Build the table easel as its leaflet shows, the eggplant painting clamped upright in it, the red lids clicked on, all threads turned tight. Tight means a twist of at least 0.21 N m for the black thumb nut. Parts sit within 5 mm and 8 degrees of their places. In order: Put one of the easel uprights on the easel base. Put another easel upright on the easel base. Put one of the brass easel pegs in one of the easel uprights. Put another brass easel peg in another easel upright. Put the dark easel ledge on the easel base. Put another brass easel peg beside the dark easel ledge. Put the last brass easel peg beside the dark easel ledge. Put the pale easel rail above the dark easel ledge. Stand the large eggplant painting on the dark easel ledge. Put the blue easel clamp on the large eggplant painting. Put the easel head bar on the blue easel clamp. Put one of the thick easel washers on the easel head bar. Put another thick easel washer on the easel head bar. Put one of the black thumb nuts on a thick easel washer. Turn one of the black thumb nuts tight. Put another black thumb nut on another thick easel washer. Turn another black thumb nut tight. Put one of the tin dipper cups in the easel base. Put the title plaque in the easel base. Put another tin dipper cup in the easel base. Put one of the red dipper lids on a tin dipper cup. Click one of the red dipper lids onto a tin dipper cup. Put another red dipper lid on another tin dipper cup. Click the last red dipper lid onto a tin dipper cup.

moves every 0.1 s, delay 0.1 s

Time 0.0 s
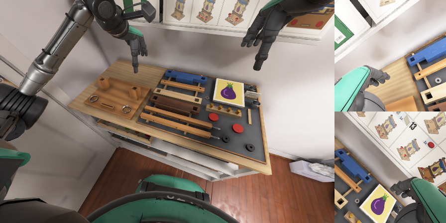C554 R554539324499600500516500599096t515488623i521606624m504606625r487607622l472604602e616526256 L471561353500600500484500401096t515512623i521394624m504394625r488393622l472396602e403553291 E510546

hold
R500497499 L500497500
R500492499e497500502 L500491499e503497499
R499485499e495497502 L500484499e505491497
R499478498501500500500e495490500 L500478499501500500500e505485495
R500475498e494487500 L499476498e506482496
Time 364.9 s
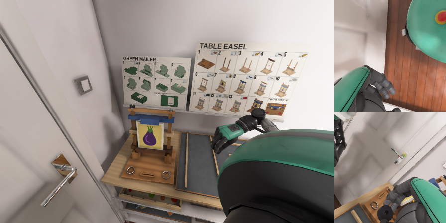C532 R554601337462592494411462474020t515527624i523563626m507561625r490543556l478542551e603580272 L428742172527571435551432446025t515473624i521433626m504434625r488432622l473430609e449611180 E464531

R451471519498497507500
R451471520498497506500
R450471521498497506500
R450471522499497506500
R450472523499497505500
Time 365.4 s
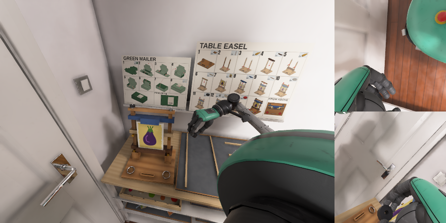C532 R526585347453587487418451470020t515527624i523563626m507561625r490543556l478542551e599573294 L428742172527571435551432446025t515473624i521433626m504434625r488432622l473430609e450611180 E464531

R452473523498497504500
R460476522498498502500
R468479521499499501500
R472481521499499500500
R475480523499499498500
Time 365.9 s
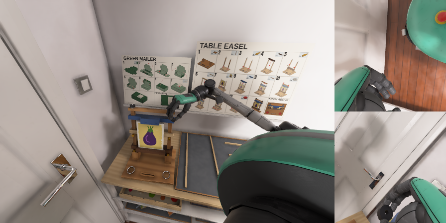C532 R504572358451585480421448467020t515527624i523563626m507561625r490543556l478542551e589562313 L428742172527571435551432446025t515473624i521433626m504434625r488432622l473430609e450611180 E464531

R477480525500499494500
R480481526500498490500
R490482528501498484500
R502485529502498479500
R513493524503499478500
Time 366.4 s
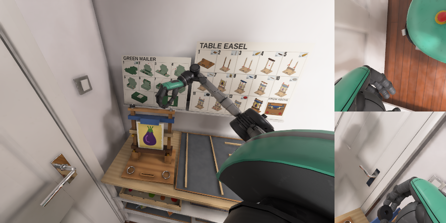C532 R496562371470593478414463464020t515527624i523563626m507561625r490543556l478542551e565556328 L428742172527571435551432446025t515473624i521433626m504434625r488432622l473430609e450611180 E464531

R520501517503500480500
R520507510503500485500
R514510505502500490500
R507509502501500495500t503516496i499489497m499494498
R502506500t502513497i499491497m499496498
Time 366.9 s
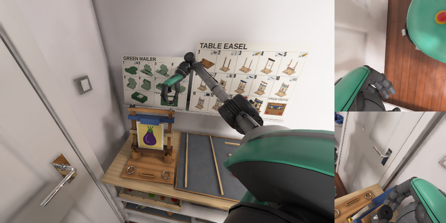C532 R505565378497598481408490462020t515527624i523563626m507561625r490543556l478542551e561551331 L428742172527571435551432446025t515473624i521433626m504434625r488432622l473430609e449611180 E464531

hold
hold
R500500500m500496499
hold
R500500500500500499500
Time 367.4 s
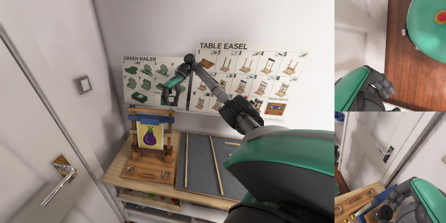C532 R505566378498598481408491462021t515526624i524563625m506561625r490543556l478542551e561551331 L428742172527571435551432446025t515473624i521433626m504434625r488432622l473430609e450611180 E464531

R499501499499500499500
R498502499498500499500
R498504498497499499500
R498505498497499498500
R499507498
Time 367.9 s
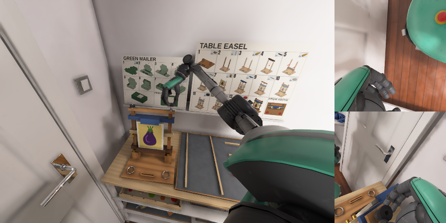C532 R504568377500598478408491462021t515526624i524563625m506561625r490543556l478542551e559551331 L428742172527571435551432446025t515473624i521433626m504434625r488432622l473430609e450611180 E464531

R499506499499500500500
R500506499
R500505499
R500504499
R500502499
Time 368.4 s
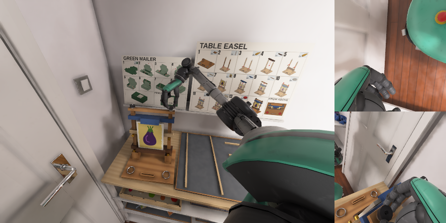C532 R504571377501597477408491462021t515526624i524563625m506561625r490543556l478542551e560553331 L428742172527571435551432446025t515473624i521433626m504434625r488432622l473430609e450611180 E464531

hold
R500501500
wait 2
R500501501499521496500t502517496i498490497m500495498e523502493
R501501501499542492500t502519495i498489497m500494498
R502501500499549490500t502520494i498488496
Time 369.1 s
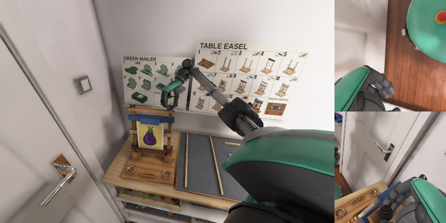C532 R504572377500597476402495482020t515527624i524563625m506561625r490543556l478542551e569554327 L428742172527571435551432446025t515473624i521433626m504434625r488432622l473430609e450611180 E464531

R502501500499550491500m500493497
R501501500499550491500t503519494
R500501500499550491500
R500501500499550491500
R501500500500550491500
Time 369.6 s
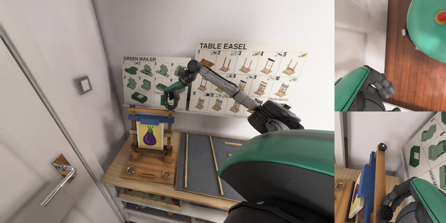C532 R504572377494597476427513567020t514527624i524563625m506561625r490543556l478542551e585549320 L428742172527571435551433446025t515473624i521433626m504434625r488432622l473430609e449611181 E464531

R501500500499550491500
R501500500499550491500e483502511
R500500500499550490500
R500499500499546491500t505520494
R500499500499529494500
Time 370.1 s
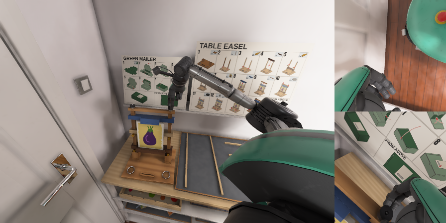C532 R505572377491598481512521597020t513527624i524562625m506561625r490543556l478542551e576551325 L428742172527571435551433446025t515473624i521433626m504434625r488432622l473430609e450611180 E464531

R500500500500511497500
hold
hold
Rt503515496i498491497m500496498
Rt501505499i499497499m500499499
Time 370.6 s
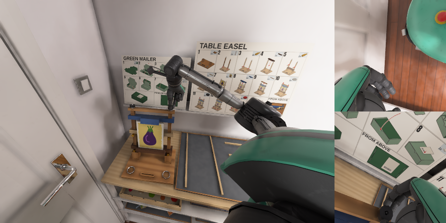C532 R505572377491598482529520594021t515526624i523563625m506560625r490543556l478542551e574551326 L428742172527571435551432446025t515473624i521433626m504434625r488432622l473430609e450611180 E464531

Rt500499500i500501500m500501500
Rt500499500i500501500m500501500
Rt500499500i500502500m500502500
Rt500499500i500502500m500503500
Rt500497500i500504500m500504500
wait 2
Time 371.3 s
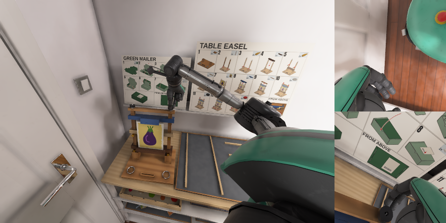C532 R505572377491598482529520594030t514522624i523568625m506565625r490543556l478542551e574551326 L428742172527571435551432446025t515473624i521433626m504434625r488432622l473430609e450611180 E464531

Rt501501500i500501500m500504500r500498504l500499503
R500499500499497501500t501502500i500501500r500499504
R499500500498479503500t501503500r500498507l501498506
R499500501498460505500l500499504
R499500500499451506500t500501500r500500503l500500503
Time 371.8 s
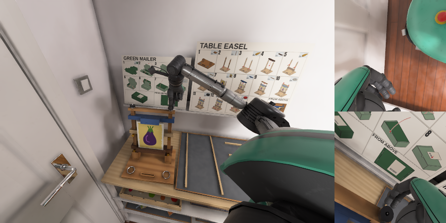C532 R505572377494597477499523597031t515523624i523569625m506569625r490541563l478540556e578550324 L428742172527571435551432446025t515473624i521433626m504434625r488432622l473430609e450611180 E464531

R499499500499450507500r500500502l500500502
R499499500500450507500r500500502e511495494
R499499500500449507500
R500500499501450508500l501500501
R500501500501450510500r500500501
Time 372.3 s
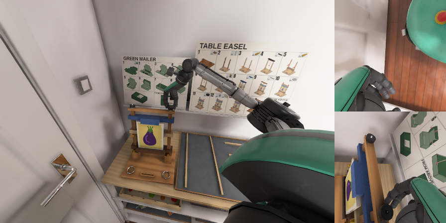C532 R505572376504597477419517556031t515524624i523569625m506569625r490541565l478540558e582550322 L428742172527571435551432446025t515473624i521433626m504434625r488432622l473430609e449611180 E464531

R500499500501450510500
R500499500501450510500
R499500500501451509500
R499500500501454508500l500499501
R500499499501471505500
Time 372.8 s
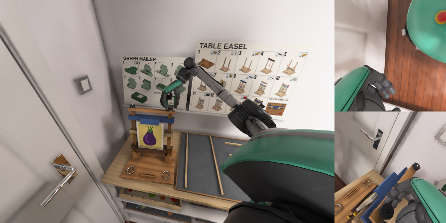C532 R505572377504598483405499470031t515524624i523569625m506569625r490541566l479539559e565553329 L428742172527571435551432446025t515473624i521433626m504434625r488432622l473430609e449611180 E464531

R500499499500489502500
hold
hold
hold
hold
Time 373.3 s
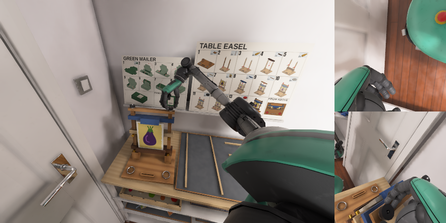C532 R505572376504599483408497461031t515524624i523569625m506569625r490541566l479539560e562553330 L428742172527571435551432446025t515473624i521433626m504434625r488432622l473430609e449611180 E464531

Rt500505500i500495500m500496500
R500500500
Ri500495500m500496500
Rt500499500i500501500m500496501
Rt500504499i500497499m500499500
Rt501512497i499493498m500496498r500500498l500501498
Rt502515496i499492498m500495497r500500497l501500497
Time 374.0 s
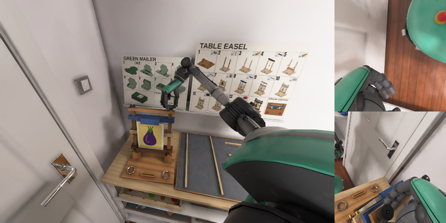C532 R505572376504599483408497461023t515528624i524566625m506565625r490541566l479539559e562553330 L428742172527571435551432446025t515473624i521433626m504434625r488432622l473430609e450611180 E464531

Rl501500497
R500500500501511498500i499492498r500500497l501501497
R500500501501531494500r500500497l501500497
R500500501500545492500r500500497l500500498e538499486
R500500501499550491500t502514496m500494498r500500497l500500498
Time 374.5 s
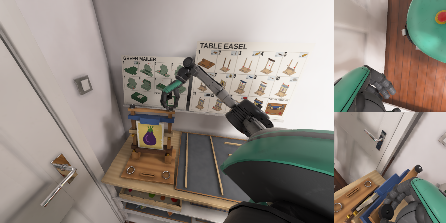C532 R504572377505598482400505499022t515528624i524566625m506565625r490540561l479539555e572553327 L428742172527571435551432446025t515473624i521433626m504434625r488432622l473430609e449611180 E464531

R500500501499550491500t502516496i498491498l500500498
R499500501499550491500t502518495i498490497m499493497r500501497l500501498
R499500501499550491500t502519494i498489497m499492497
R499500501499550491500l500501499
R500499501499550491500i499490497r499501499l500501499
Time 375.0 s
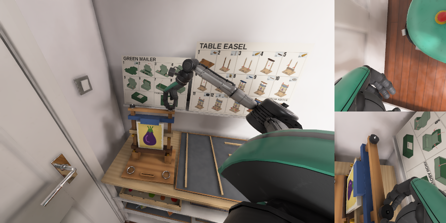C532 R504572377502597475442521578021t514528624i524565625m506564624r490541557l479540552e581550322 L428742172527571435551433446025t515473624i521433626m504434625r488432622l473430609e449611181 E464531

R500499501499550491500
R500499501499550491500e478500512
R499499501499550490500t504520494r500501499l500501499
R499499501499539492500e474498512
R499499501499519496500
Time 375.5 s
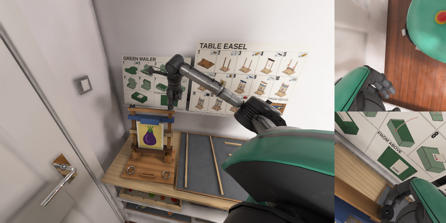C532 R504572377495597475525526593021t514528624i524565625m506564624r490542556l478542551e571550328 L428742172527571435551432446025t515473624i521433626m504434625r488432622l473430609e449611180 E464531

R500499501
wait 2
Rt502510498i499495499m500497499
Rt499500500i500499500m500501500
Rt500499500i500501500
Rt500499500i500502500m500502500
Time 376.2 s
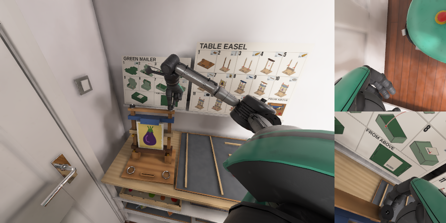C532 R504572377495597475529526592024t514526625i524565625m506565625r490543556l478542551e570550328 L428742172527571435551432446025t515473624i521433626m504434625r488432622l473430609e449611181 E464531

Rt500499500i500503500m500502500
Rt500499500i500503500m500503500
Rt501499499
Rm500501500
R500500500500489502500
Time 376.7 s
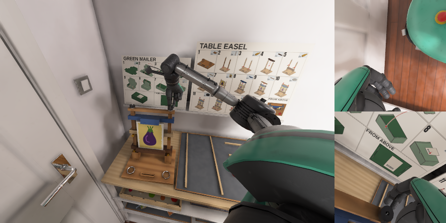C532 R504572377495596474529526592030t514524624i524568625m506568625r490543556l478542551e570550328 L428742172527571435551432446025t515473624i521433626m504434625r488432622l473430609e449611181 E464531

R500500500501469505500
R500500500501455508500
R500500500501451509500
R500500500501451510500r500498502l500499501
R500500500501450510500m500501500r500497503
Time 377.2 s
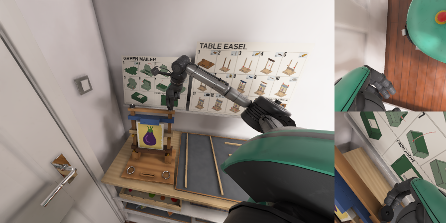C532 R504572377501597475463524590030t514523624i524569625m506568625r490543556l478542551e581549323 L428742172527571435551433446025t515473624i521433626m504434625r488432622l473430609e449611181 E464531

R500499500501450510500i500501500l501497503
R500499500501450510500t500500501r500500505l500499504
R500500500500451510500m500501501r500500504l501499503
R500501500500451510500t501501501
R499500500501450510500t501501500r500500502l500501503
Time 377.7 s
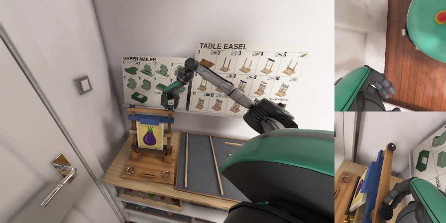C532 R504572377504598479403509523031t514523625i524570625m506569625r490540562l478540555e575552325 L428742172527571435551432446025t515473624i521433626m504434625r488432622l473430609e449611181 E464531

R499500500502450509500r500500502l500500503
R499500500501461507500r500500502l500500503e469496511
R500499499501481503500r500500502
R501499499r500500502
R501500500500500500500l501500501
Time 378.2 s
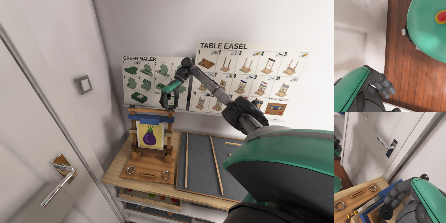C532 R504571377504599485408497461031t515524624i524570625m506570626r490540565l478540559e564551330 L428742171527571435551432446025t515473624i521433626m504434625r488432622l473430609e450611180 E464531

R501500500
hold
Rt500505500i499495500m500494500
hold
Rt500505500i500495500m500494500
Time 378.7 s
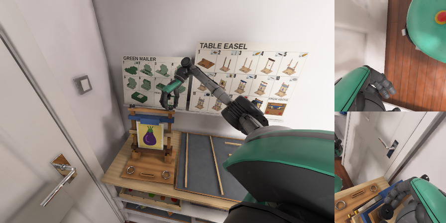C532 R504572377503599484408497461026t515526624i524568626m506567626r490540566l479540559e564551330 L428742172527571435551432446025t515473624i521433626m504434625r488432622l473430609e450611180 E464531

Rt500501499i500499499m500499499
Rt501509498i499496499m500496498r500500499l500500499
Rt502517495i499492498m500493497r500500497l500500497
Rt502521493i499490497m500491496
Rt502520494i499490497m500491496r500500497
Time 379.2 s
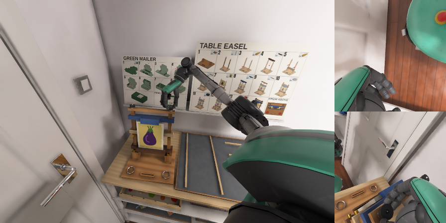C532 R504572377503599484408497461022t515529624i524566625m506565625r490540564l479540557e564551330 L428742172527571435551432446025t515473624i521433626m504434625r488432622l473430609e450611180 E464531

R500500500500511498500t501513497i499492498m500493498r500500497l501500498
R500500501499531494500t502513497l501501498
R500499500499544491500r500500497l500501498
R500499500499549491500t502515496r500500497l500500498
R500500500499550491500t502517495i498491498m499492497l500500498
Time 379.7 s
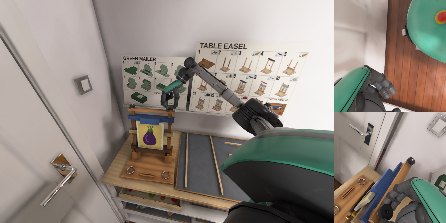C532 R504572377505598480402508517022t515528624i524566625m507564625r490540560l479540554e576551325 L428742172527571435551432446025t515473624i521433626m504434625r488432622l473430609e449611180 E464531

R500500500499550491500t503520494r500501498l500501498
R499499500499549491500i498490497m499491496l500501498
R499499500499549491500r500501499
R499499501499550491500r500501499l500501499
R500499501499550491500e487498508
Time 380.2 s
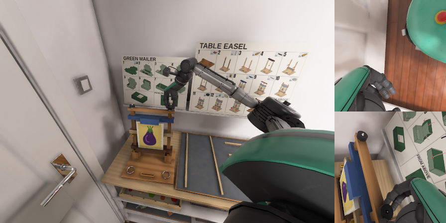C532 R504572377500597474457523587021t515528624i524565625m506563625r490541557l478542551e581549323 L428742172527571435551432446025t515473624i521433626m504434625r488432622l473430609e449611180 E464531

R500499500499550491500
R499499500499550491500t503521493m500493497r499501499
R499498501499539492500
R499498501500520495500
hold
